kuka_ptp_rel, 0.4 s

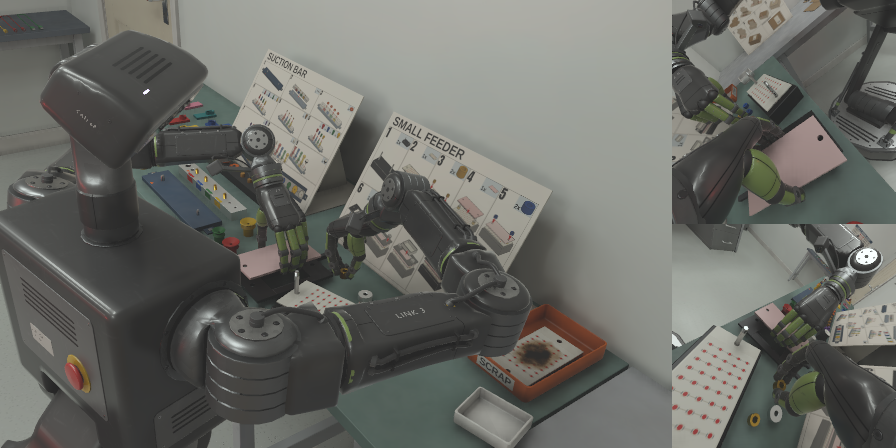R joints 84 25 -83 87 103 -61 -31, 480 22 876, 0 1 -100, 2 100 1, 9, tips 15 34 124, 24 56 125, 7 59 125, -10 40 59, -21 40 53. L joints 77 49 -78 89 117 -79 -67, 452 179 844, -5 0 -100, 24 97 -1, 80, tips 16 -1 125, 21 -95 125, 4 -95 125, -12 -96 122, -27 -91 108. Torso joints 320. Base. Camera -315 -624 1563, 66 56 -50, 67 -74 5

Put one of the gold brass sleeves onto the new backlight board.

R: PTP_REL {A1 11.10, A2 3.68, A3 -3.11, A4 18.30, A5 -13.49, A6 2.79, A7 43.00}
R: GRIP(0.0)
R: SET_ring({ring_x 0.1, ring_y 0.8, ring_z -1.4})
R: SET_little({little_x -0.5, little_y 1.0, little_z -0.8})
L: PTP_REL {A1 0.08, A2 0.00, A3 0.03, A4 -0.02, A5 0.05, A6 -0.08, A7 0.03}
L: GRIP(64.5)
L: SET_thumb({thumb_x -1.2, thumb_y 0.0, thumb_z 0.2})
L: SET_index({index_x 1.3, index_y 0.1, index_z -0.5})
SET_torso({t1 -0.8})
